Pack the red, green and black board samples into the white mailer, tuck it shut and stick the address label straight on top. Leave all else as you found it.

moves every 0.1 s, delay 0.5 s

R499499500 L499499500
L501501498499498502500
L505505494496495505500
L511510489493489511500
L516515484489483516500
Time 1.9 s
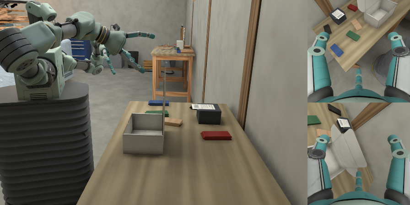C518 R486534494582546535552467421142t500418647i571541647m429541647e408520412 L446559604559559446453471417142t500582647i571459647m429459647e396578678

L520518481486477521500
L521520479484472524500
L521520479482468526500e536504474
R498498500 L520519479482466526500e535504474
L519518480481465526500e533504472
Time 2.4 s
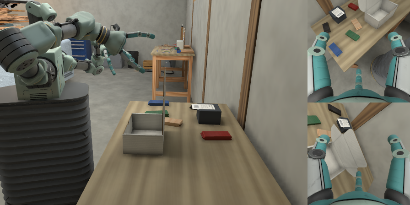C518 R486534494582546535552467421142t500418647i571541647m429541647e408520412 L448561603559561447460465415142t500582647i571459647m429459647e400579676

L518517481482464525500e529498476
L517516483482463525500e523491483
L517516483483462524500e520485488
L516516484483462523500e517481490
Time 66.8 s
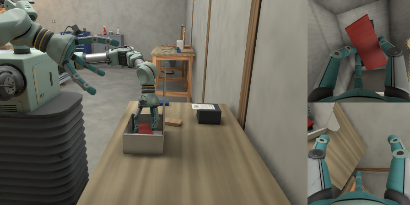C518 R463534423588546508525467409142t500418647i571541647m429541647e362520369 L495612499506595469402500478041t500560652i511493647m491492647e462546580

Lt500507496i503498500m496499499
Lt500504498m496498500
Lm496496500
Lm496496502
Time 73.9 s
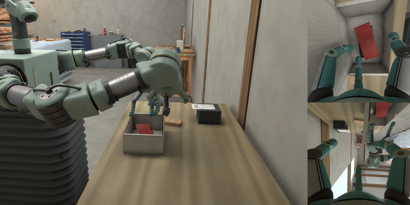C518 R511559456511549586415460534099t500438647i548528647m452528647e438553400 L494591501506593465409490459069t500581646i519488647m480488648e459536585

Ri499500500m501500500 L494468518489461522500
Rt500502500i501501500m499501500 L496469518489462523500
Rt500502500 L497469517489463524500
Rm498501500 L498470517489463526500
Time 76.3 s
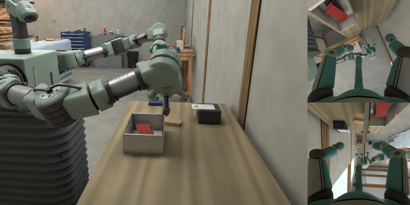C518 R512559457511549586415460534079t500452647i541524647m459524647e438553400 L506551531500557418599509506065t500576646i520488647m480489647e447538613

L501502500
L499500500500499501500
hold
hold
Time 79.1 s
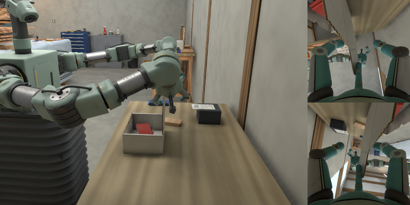C518 R513564470511558581404484525080t500452647i541524647m459524647e441553405 L516564520500558418598516512080t500548646i541476647m459476647e454544602

R492508513471489485500m500503500 L490508488526511481500i500505500
R493510513469490488500i501494500m501504500 L491510487529509484500i501506500m501496500
R495510514466492490500i502493500m501506500 L493510487532508486500i501506500m501495500
R496510513465493492500 L494509487534507487500i502507501m501494501
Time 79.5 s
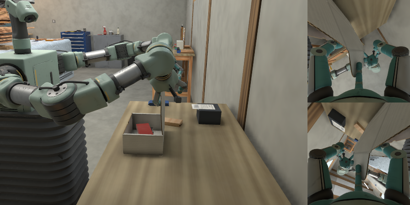C518 R509564473514565575401515505081t500452647i541528646m458522647e440550403 L512564518504565424599485492081t500548646i541473646m458477647e454540602

R497508512464495494500i502493501m500506501 L495508489535505489500m500493501
R498506510466497496500m499506501 L496506491534503491500m500493501
R498504508469499498500 L498504493530501494500
R499502505476501499500i500498500 L499502495523499496500
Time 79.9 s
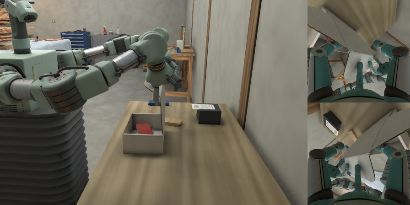C518 R507566476517582555405529486079t500452647i540526646m459521646e442541408 L509566515510582443592470474079t500548646i541474646m459480646e454530596

R499501503483501500500m500500501 L499502497516499497500m500499500
Ri500500499m501499500 L499501499510499498500i499500499
R499498501i500502499 L499499500i499499499m500501500
R499490497500499500500m501498500 L500490503500501500500i499498499
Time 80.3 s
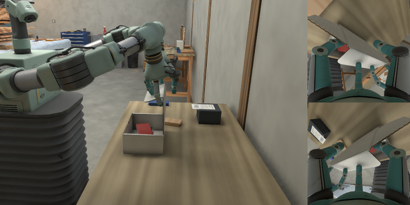C518 R506569478520594527408528472080t500452647i542522647m459526647e444532416 L509569512517594470587472460080t500548646i543478647m459475647e455521585

R500479494503498500500i500503500m501498500 L501479507497502500500i500497500m501502500
R500466489506497500500m501498500 L502467511494503501500m501502500
R501460484509495499500m501498500 L503460516491505501500m501502500
R502466475514493499500i500501500 L506466525486508502500
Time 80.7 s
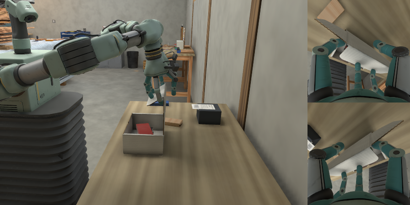C518 R506570479520598505408521466081t500452647i542520647m458527647e446524426 L509570512520598492586478455080t500548646i542479647m458473647e454514573

R504479465520489500500 L509479534481511502500m502502500
R506496457524487500500 L512496542477513503500m501501500
R508509455525486500500 L513510544475513503500
R507515460522488500500 L512515540478512503500
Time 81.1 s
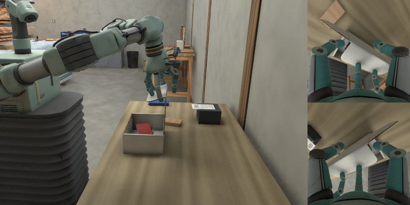C518 R507566478520598508409521466081t500452647i542523646m458525647e445522425 L509566513520597490586478454081t500548646i541477646m458474647e453513574

R505514468518491500500 L509514532482509502500
R501509480511494500500 L505508521489506501500
R499504489 L501504511494503501500
hold
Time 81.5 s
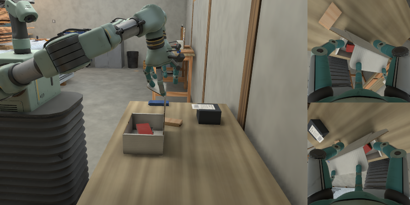C518 R508558467518594530413529461080t500452647i542524646m458524647e441526412 L512558523514594468581470449079t500548646i541477646m459476647e452518590

hold
hold
hold
hold
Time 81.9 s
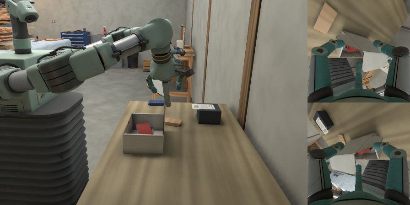C518 R510562459514587548417536459080t500452647i542524646m458524647e439533406 L515562532508587451577463448079t500548646i541477646m459476647e452526598

R498504501t500504500i496498500m504498500 L498504499t500496500i496502500m504502500
R498510502t500512500i489494500m510494500 L498510498t500488500i490505500m510506500
R499517503t500508499i489494499m511494498 L498516497t500496500i495503500m505503500
R499520504t500502500i498499500m502499500 L498520496t500499500i498501500
R499522504t500503500i497498500m503498500 L498522496t500499500i499501500m501501500
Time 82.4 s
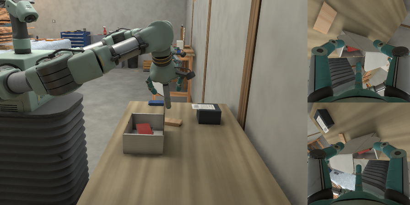C518 R510562458513586549417537458080t500452647i542524646m458524647e439534405 L515562533507586449577462448079t500548646i541477646m459476647e452527599

R499523504t500516496i483490494m517490494 L498523496t500492499i492505498m508505498
R499521503t500503500i498499500m502499500 L498521497t500497500i497502500m503502500e503511500
R499518503501502502500t500498501 L498518498500498502500t500498500i496502500m504502500e503508498
R501514501503513513500 L500514499499487513500t500493499i491505498m509505498
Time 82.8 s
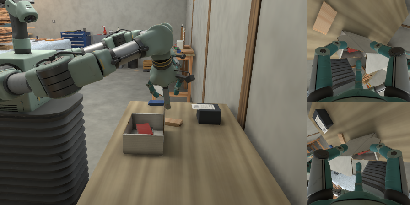C518 R510567458513586549417537458060t500461646i533519646m468519646e439536404 L515567532507586449577462448066t500541646i535480647m465480647e452529600

R501510499506524525500 L501511501498475525500t500498500i497502500m503502500
R498508497509532531500 L499508503495468532500t500501501i503498501m497498501
R493506496512533531500 L494507505492467533500
R486506497514532526500 L487505505489468528500
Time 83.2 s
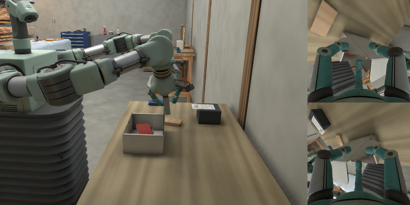C518 R510573459513586549417537458045t500468645i526515645m474515645e439540404 L515573531507586449577462448056t500537646i531482646m469482646e453532600

R481505499516530522500 L481505504487469524500
R479506502516531518500 L478505501486469520500
R479505504516532515500 L478505499486468517500i501497500
R480505507515534511500i499503501m501498500 L479505495487466513500m499503499
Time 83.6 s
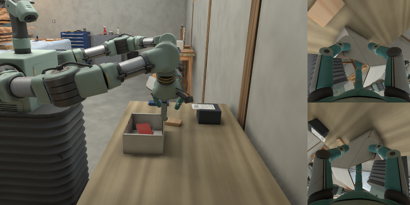C518 R511577459505585553403518481056t500464647i531518646m469518646e441542406 L515577531499585447593482469052t500535646i529484646m471483646e454533598

R480504510514535507500m501497500 L480504493488465509500i501496501
R481504513514536504500i499504501 L480504490487464506500i501495501
R482503515514536502500e469532473 L481503488486464503500m500503500
R485503516516533499500i500504501m501498500 L483504486484467501500i501495501e479507526
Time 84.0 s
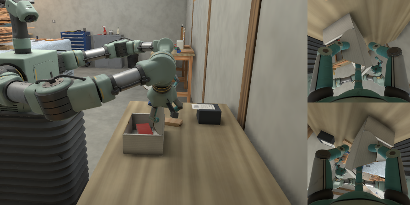C518 R506579459505577564401495515057t500464647i532516646m468520647e438548400 L510579532498577436600505502056t500536647i531484646m469480647e452539605

R488503517516527497500i501504501 L485503484483473499500m501503500e484506519
R491503517516519495500i501504501 L489502484483481498500i501496501e490507512
R494502516514512495500m501499499 L492502485485488498500
R496502512511506496500 L494501489488494498500
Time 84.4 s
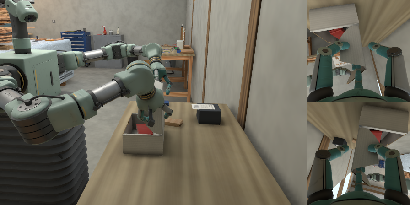C518 R501580462525568569414483548056t500464647i531516646m468518647e428558389 L505580530516569429592517537057t500536647i531483646m468481646e445544618

R498500508507503497500 L496500493492497498500m501501499
R498499504504501498500i501503500m499501500 L497499496m501500499
Lm501499500
Ri501503500m499502500 Lm500498501
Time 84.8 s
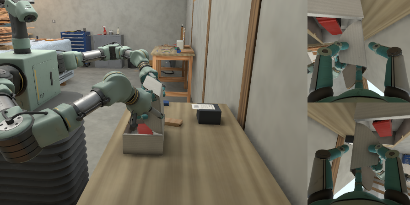C518 R498581466546556569430476567055t500464647i530518647m469517647e420567382 L502581525538556426578523558057t500536647i532482647m468483647e438546625

R499499501 Li500498500
Ri501502500 Lm500499500
hold
Ri501501500
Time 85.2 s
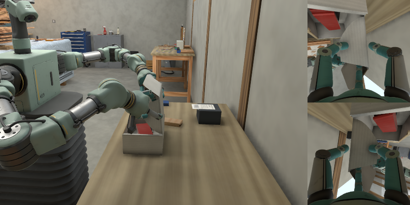C518 R498582469551549571431473568055t500464647i531519647m470516646e417571381 L501582523541549423577527558056t500536647i532481647m469484646e437549627

Li500499500
hold
R500499501i500500501 L500499499
hold
Ri500499501 Li500499500
Ri500499500 Li501500500
Li501500500
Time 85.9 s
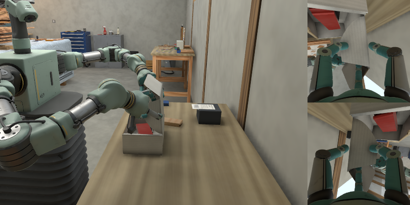C518 R498582469551548571431473567057t500464647i532520646m469518646e417572381 L501581522541549423577527558057t500536647i531481647m469482646e437549627

R499499500
hold
R499498496499498500500t500492500i508505500m493504501 L499499505501502499500t500508500i508495500m493496500
R501497489498494499500t500488500i514508500m490506501 L500497513502505498500t500512500i513493500m489494500
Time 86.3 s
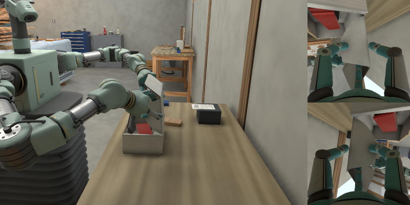C518 R498582469551548571431473567057t500464647i531519647m469518646e418572382 L501581522541549423577527558056t500536647i531481647m469482646e438549626

R505494481496490500500i514508499m491505500 L505495522504508500500i514492500m491495500
R510490475496487504500i511507499 L511490525505511504500i511494500
R515486475496487508500 L518486524505512508500
R520483477498488513500 L522483520503512512500
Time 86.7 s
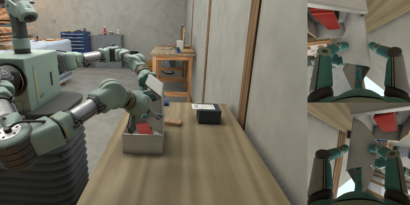C518 R498582469551549571431473567059t500462647i532519647m467519646e418572382 L501582522541549423577527558059t500538647i533481646m468481646e438549626

R522483482500491516500i500501500 L523483516501510516500i500498500m500501500
R521485487502495519500i497499500 L522485511499506519500i497500500
R517491492504499521500i495497501 L517490506498502522500i495502500
R512498497505503522500i495497501 L512498501498497523500i495503500
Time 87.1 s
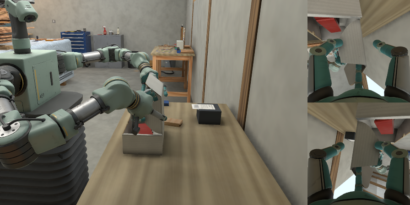C518 R500580463541553574425474560084t500452647i547526646m459524647e419568382 L504580529533554422581526552084t500548647i547474646m458475647e437549627

R506505503504505522500 L505505496499495522500
R501508509501505520500 L500508490501495520500
R498508516498502517500 L497508485504498516500
R498506521495499513500 L495506479507501513500
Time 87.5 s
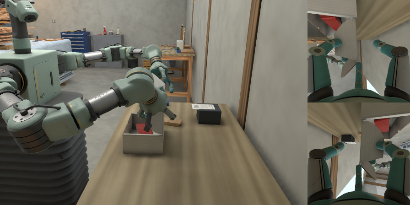C518 R506576458526558577425461554084t500452647i546527646m458524646e426563387 L510576533517558420580539546084t500548647i546473646m458476647e441548622

R499503525492495510500i499500500 L496503476509505509500
R500501525490491507500 L496501475511509505500i499500500
R500500524487488504500 L497499477513512502500
R500499522486487502500 L497498479514513500500
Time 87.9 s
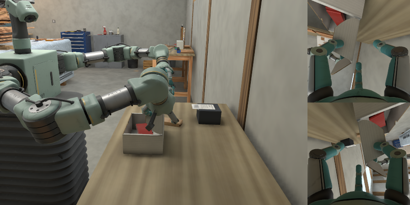C518 R508578459514560578440442555080t500452647i542524647m458524646e433559394 L512578532506561421565558549081t500548647i542476646m458476647e448547614

R499498517487489500500 L498498484513511499500
L498498489
R498498505 Li498499501
Ri499501499
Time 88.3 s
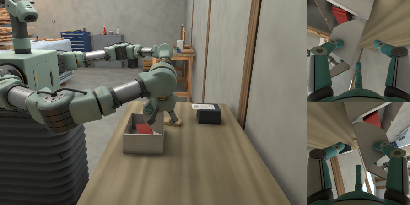C518 R508580466503568573441442556080t500452647i542524647m458524646e440554403 L511580525495569428565558550080t500548647i542476646m458476647e453542604

R498498501499500500500
Ri498501500
hold
Ri498502500
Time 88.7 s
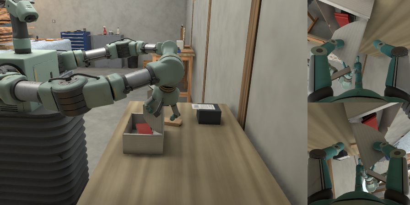C518 R508580470496576565436448556080t500452647i542523647m458524646e444549410 L511580521488576436570552550080t500548647i542477646m458476647e456538595

R494500502500497497500 L494500498501503497500i498498500
R486502506498491492500i498502500 L485502495502509492500
R479505507497488487500 L478505494502513487500i499498499
R475508507497487483500 L474508495500513483500
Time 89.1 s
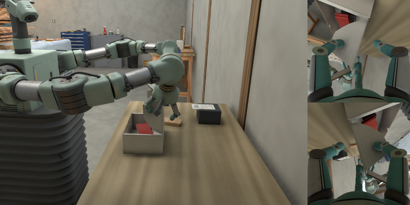C518 R508580470495577564436449557080t500452647i542523646m458524646e444548410 L511579521488577437570552550080t500548647i542477647m458476647e457538595

R475510505499488481500 L475510497498512481500
R476513505501489480500 L475513498497511479500
R477515505501489479500 L477515498496511479500i499500500
R478517504501490479500 L478517498497510479500e488510525
R480518504500490479500 L480518499498510479500
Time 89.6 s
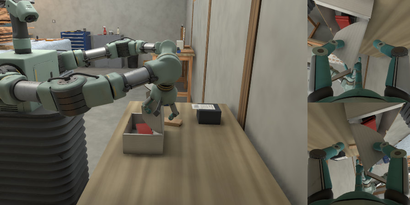C518 R505581472496578562427455552080t500452647i541524646m458524646e442549406 L507581519489579439578545544080t500548647i541476647m458476647e455537598

R483518503499491480500i499500501 L482518499499510480500m502499500
R486518502497491481500i499499501m502501501 L486518500501509481500i499501501
R489517501496492482500 L488517501502508482500
R492514500496493486500m502501500 L492514501502506486500i499502500
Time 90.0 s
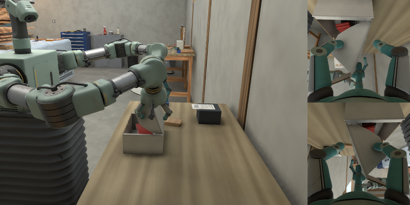C518 R498584473504578562415470544080t500452647i541525646m458523646e438554399 L501584519498578438589530534081t500548647i541475646m458477647e452540605

R495509500i498498500 L494509501501504491500i498502500m503499500
R497504500 L497504500
Ri498498499m503501500 L498501500500501498500m503499500
R499500500500500499500
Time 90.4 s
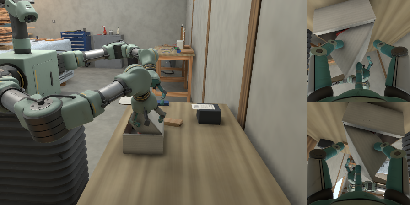C518 R493591474516577562406493534081t500452647i542525647m457524647e431561392 L496591519509577437597507523081t500548647i542475647m457476647e448543613

L499499500i497501500
Ri498499500 Lm504499500
hold
R499497500497499499500i498500500m503500500 L500493501
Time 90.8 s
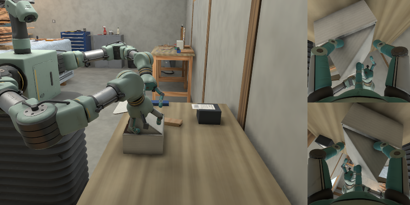C518 R492594474520577561404502529081t500452647i542524647m458524647e429562390 L494594519514576437598497519081t500548647i543476647m457476647e447544615

R500494499492497498500 L500483502
R502492499486495497500 L501469504501500500500i497501499m503500500
R504492499481494496500 L501455506501499500500m500501500
R505492499477494496500i501500500m503500499 L493450502504495502500i497501499m498501500
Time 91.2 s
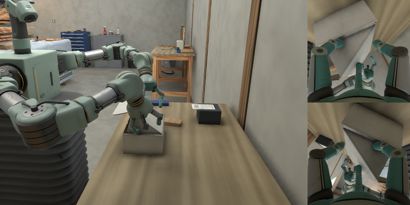C518 R492594474521576561404503529080t500452647i542524647m458525647e429562390 L494594519514576437598497518081t500548647i542476647m458476647e447544615

R506491499474493495500 L480454493508488505500i501499500
R507491501473492495500m504500499 L466464483513481508500
R508491503472492494500 L455477474517474510500m499500500
R509492506472492494500m502501500 L449487469519468510500
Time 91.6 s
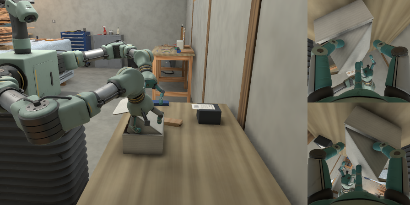C518 R493593473521582553403508525079t500452647i540524647m458524647e432557392 L495587520514577438598497518078t500548647i540477646m461475647e446540615

R510493510473493494500 L447492466521464509500
R511494516475493495500m499501501 L446495466521462507500e502439425
R511496523478494496500m498500501 L446495467520462505500i499498501e497442417
R510498529484495497500m498500501 L448498468518465502500
